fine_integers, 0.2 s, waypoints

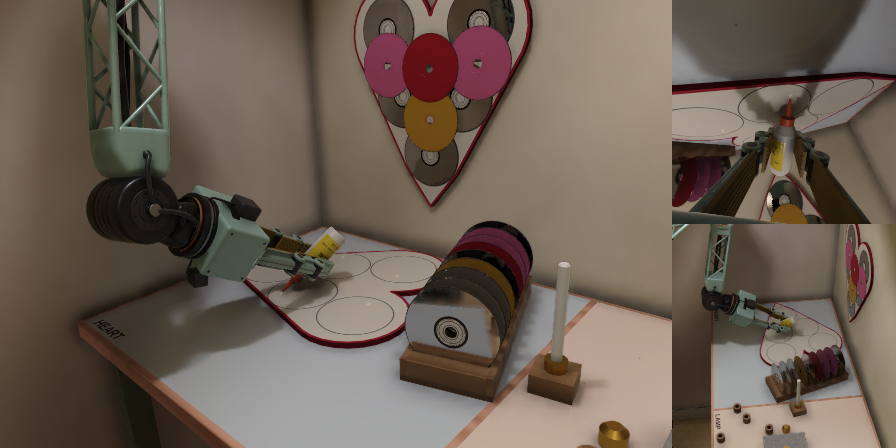R 750 296 62, 87 0 -50, 19 92 33, 35. Camera 192 -330 411, 67 67 -32, 69 -72 -6
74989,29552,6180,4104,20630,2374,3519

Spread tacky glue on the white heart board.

75487,31472,7180,4460,20398,2660,2630
